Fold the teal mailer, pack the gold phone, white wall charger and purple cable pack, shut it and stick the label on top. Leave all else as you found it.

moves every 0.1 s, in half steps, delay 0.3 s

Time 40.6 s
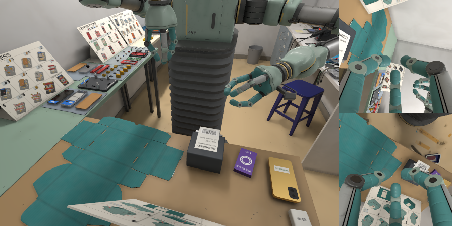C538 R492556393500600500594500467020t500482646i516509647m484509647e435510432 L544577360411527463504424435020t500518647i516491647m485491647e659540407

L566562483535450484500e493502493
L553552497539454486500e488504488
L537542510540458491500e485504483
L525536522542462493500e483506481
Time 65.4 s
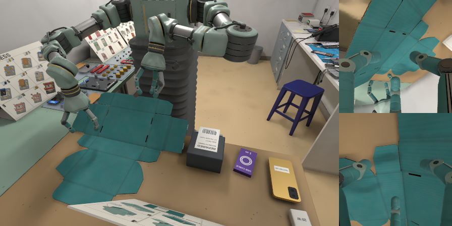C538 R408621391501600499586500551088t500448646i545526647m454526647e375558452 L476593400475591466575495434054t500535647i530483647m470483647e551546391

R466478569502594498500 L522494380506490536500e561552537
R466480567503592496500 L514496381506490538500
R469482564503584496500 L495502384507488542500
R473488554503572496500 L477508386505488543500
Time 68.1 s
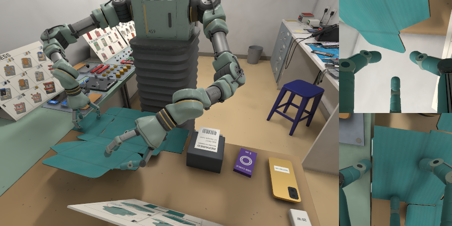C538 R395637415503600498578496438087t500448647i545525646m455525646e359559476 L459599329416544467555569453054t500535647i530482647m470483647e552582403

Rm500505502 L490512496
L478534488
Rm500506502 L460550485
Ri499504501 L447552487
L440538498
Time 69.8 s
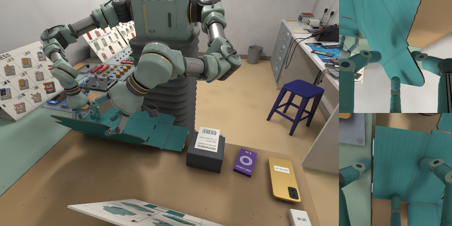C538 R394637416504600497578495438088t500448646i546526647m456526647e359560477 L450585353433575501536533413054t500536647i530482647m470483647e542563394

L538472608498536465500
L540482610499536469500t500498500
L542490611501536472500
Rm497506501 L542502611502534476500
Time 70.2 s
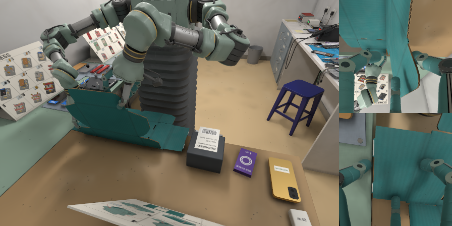C538 R394637416504600497579495438088t500448647i546527647m455526646e359559476 L457578373457590508522519404054t500536647i530482647m470483647e544549391

Ri496503500 L542516611499534480500
L540528608497530483500
Ri496503501 L539538604496526487500
L536544599497518491500t500498500
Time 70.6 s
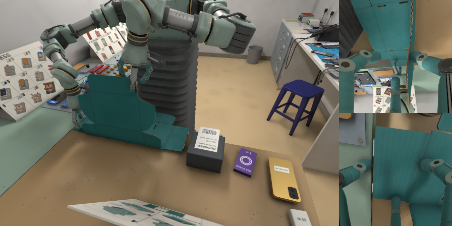C538 R394637416504600497579495438088t500448647i546527647m455526646e359559476 L466577395476596515502516401054t500536647i530482647m470483647e546540390

Ri496502501 L533552595499512496500
L528554584500508498500e501544504
Rm497505502 L523556569500504498500t500498499
L519554558
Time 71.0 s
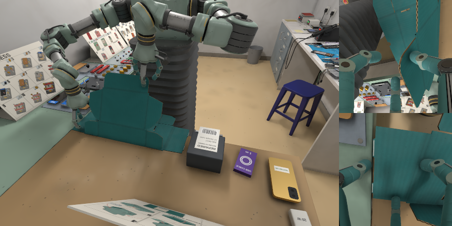C538 R394637416503600497579496439088t500448647i546527646m455527646e359559476 L473585415485598515488513402054t500535647i530482647m470483647e548540390

L518554552
Ri495502502 L516552549
L515548545t500499500
L511534532t500500501
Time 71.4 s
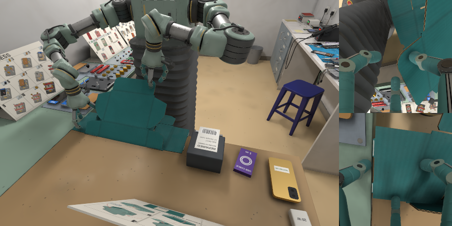C538 R394637416503600497579496439088t500448647i546527646m455526647e359560476 L478595428487598515486513402053t500534646i530482647m470483647e548548391

Ri495501501 L505518517t500500501
Lt500499500
Lt500499499
Rt500501500m496505501
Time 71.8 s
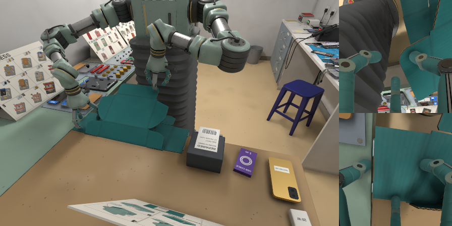C538 R394637416504600497579495439088t500448647i545526647m455526647e359560476 L480603435487598515486513402054t500535647i530482647m470483647e548556392

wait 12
Rm496506501
hold
hold
Lt500500501
hold
hold
Rt500502499i495500501
hold
hold
Rt500499501m497506501
Ri496501502 Lt500500499
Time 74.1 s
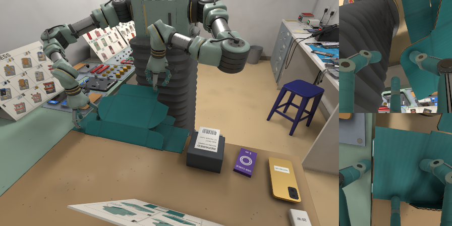C538 R394637416504600497579495438088t500448646i545526646m455526646e359560476 L480604436487598515486513402054t500535647i530482647m470483647e548556392

Rt500498501
hold
hold
Rt500497500
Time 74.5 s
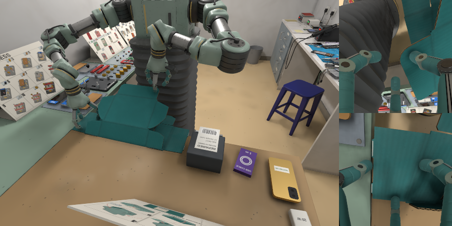C538 R395637416504600497579495438087t500450646i545526647m454526646e359560476 L480604436487598515486513402054t500535647i530482647m470483647e548556392

hold
Ri496502501
Rt500497500m498507501
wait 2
Rt500498501
Lt500500501
Rm498507501
Ri497502501
hold
Ri497503501
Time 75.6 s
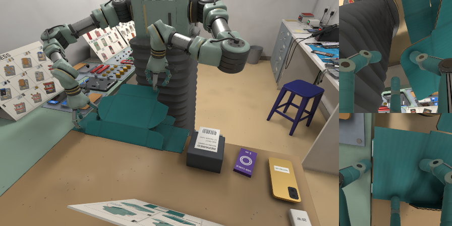C538 R395637416504600498578495438088t500448647i545526647m455526646e359560476 L480604436487598515486513402054t500535646i530482647m470483647e548557392

hold
hold
Rm498507501
Rt500498500
L500502498t500500499
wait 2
Lt500501500
Rm498508502
hold
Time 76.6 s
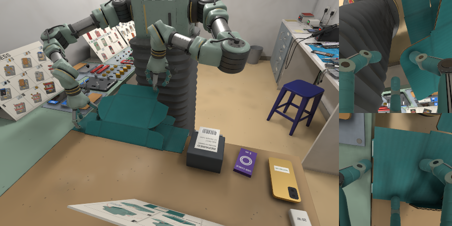C538 R394637416504600498578496438088t500448647i545526647m455526646e359560476 L480604435487598515486513402054t500534646i530482647m470483647e548557393

hold
Rt500499500i497503501 Lt500501501
hold
hold
Ri497503501m498507501
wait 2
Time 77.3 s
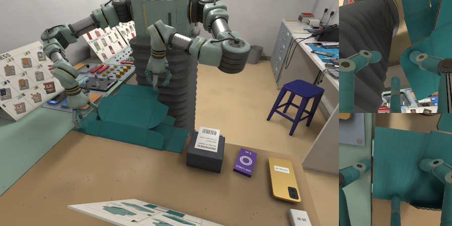C538 R394637416504600497578495438088t500448647i545526647m455526647e359560476 L480604435487598515486513402054t500535647i530482647m470483647e548557393

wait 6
Lt500499500
L494486487
L486460463
L478432435e504448490
L473414418t500501500
L469412408502498500500
Rm498507500 L464422399502494502500
L462436390503488505500
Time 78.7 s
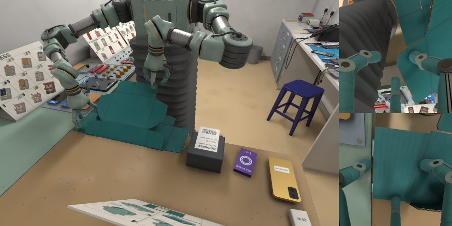C538 R394637416504600497578495438088t500448647i545526647m455526647e359560476 L478598429487598515486513402053t500534647i530482647m470483647e548551391

L459448383505478509500e492486499
L456460379506470515500
L454474379505466519500
Rm498506501 L459486385503466521500
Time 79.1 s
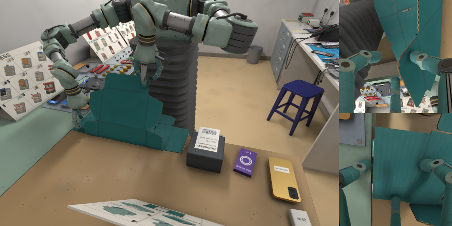C538 R394637416504600497578495438088t500448646i545526646m455527646e359560476 L472583410485598516489514402054t500535647i530482647m470483647e548540390

L464498401499468520500
Rm498506502 L471506420499472518500
L477510435499478516500
L481512444499482516500
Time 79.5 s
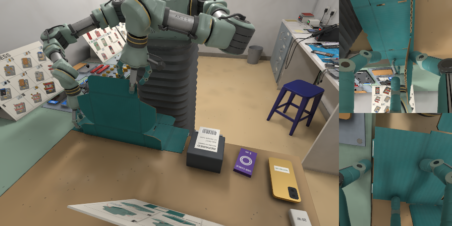C538 R394637416504600498578496438088t500448646i545526646m455526646e359559476 L463576387471595515508518402054t500535647i530482647m470483647e546541390

L480512448499484516500
L495510446500484514500
L522510445500486510500
L556508443501492508500
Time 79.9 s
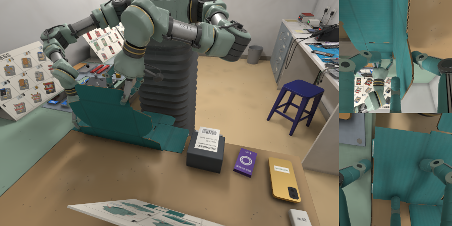C538 R394637416504600497578495438088t500448646i545526646m455526646e359559476 L458578374459591510521520404054t500535647i530482647m470483647e544546391

L587506444499496504500
L598506450
L593504455
Rm498506502 L567504467
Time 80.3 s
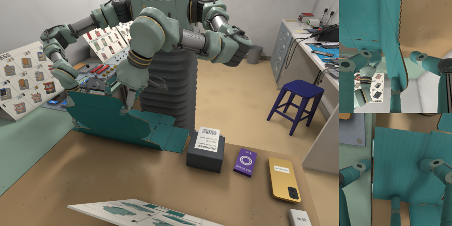C538 R394637416504600497578495438088t500448646i545526646m455526646e359559476 L461580363452587507527522406054t500535647i530482647m470483647e548550391

L534502481
hold
hold
hold
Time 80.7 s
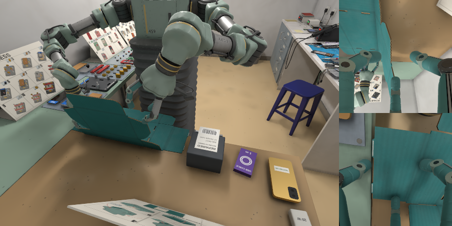C538 R394637416504600497578495438088t500448647i545526646m455526646e359560476 L478581354451587506528522406054t500535647i530482647m470483647e559551393

Rt500500501
L502504500t500495500i496502500m504502500
L520526503495504495500t500495499i495503499m506503499
Rm498506501 L540552505488508490500t500486495i482510493m518510493
Rt500500499 L558576506480512484500t500496499i495503499m505503499
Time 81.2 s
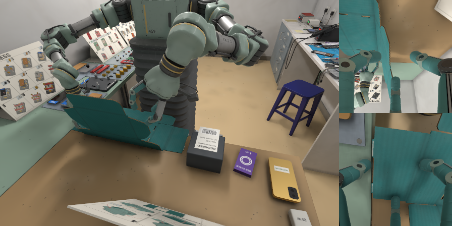C538 R394637416504600497579495438088t500448647i545526646m455526647e359560477 L479581354451587506528522406054t500535647i530482647m470483647e559551393

L566588507479512482500t500489497i488507495m512507495
L564598515477514480500t500505503i508496504m492496504
L556602528479516480500m492495503
L540604541481516483500
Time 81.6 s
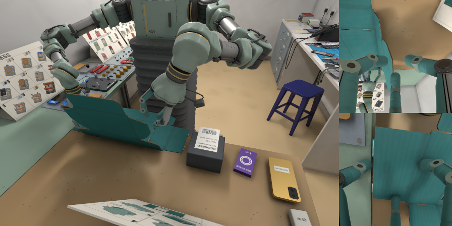C538 R394637416503600497579496438088t500448647i545526646m455526647e359559476 L486589354456590502524514404029t500525644i518489643m482489643e565556395

Rt500500501m498506501 L524604551483516483500i504498501e527564535
L498602548484516485500t500501500e503566529
L475600538488514490500m499500500e480566523
L452588520491512494500
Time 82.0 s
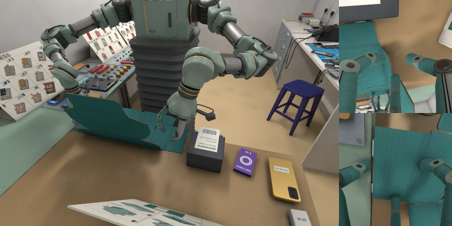C538 R394637416504600497579495438088t500448646i545526646m455526647e359560477 L498609359467594492515497401041t500529647i525486647m476486646e574566401

L440570506492508497500
L434540507
L437512522500502500500
Ri496503502 L455490537507504505500
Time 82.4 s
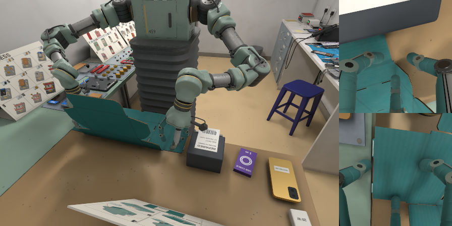C538 R394637416503600497579496438088t500448647i545526646m455526647e359560476 L496626366473595487506488401044t500530647i526485647m474485646e572578406

L476478549514508511500
L494474558522514514500
L501474563526516513500
L491478565524510502500
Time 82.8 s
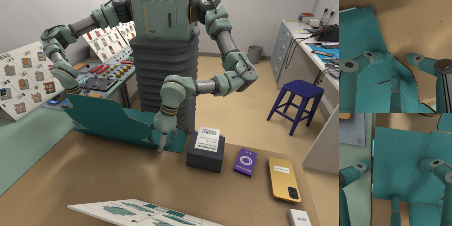C538 R394637416504600497579496438088t500448647i545526646m455526646e359560476 L483633369473595487503487401044t500530647i526485647m474485647e563582405

L471484566516502491500
Ri497503501 L450494558511488486500
L437502546506474489500
Rt500500499 L430508529505456495500t500498499
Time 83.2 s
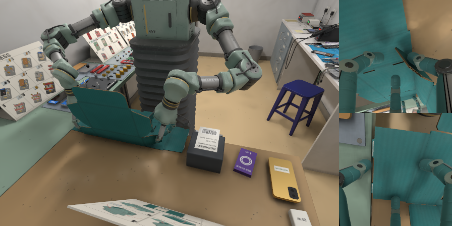C538 R394637416504600498579496438088t500448647i545526647m455526646e359560476 L483628381466594504495502400045t500531647i526485647m474485647e567580405

L426512516504444501500e437522501
L425516501503434505500
Rm498505501 L427520490503432507500
Rt500500501 L439522479505436509500
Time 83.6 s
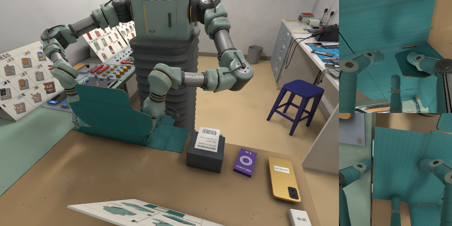C538 R394637416504600498579495438088t500448647i545526647m455526646e359560476 L472628391472596504511507401044t500530647i526485647m474485647e557579402

Ri497503501 L451520476505446509500
L473514481501466506500t500500501
L491504492499490504500t500501501
L519496509498520498500
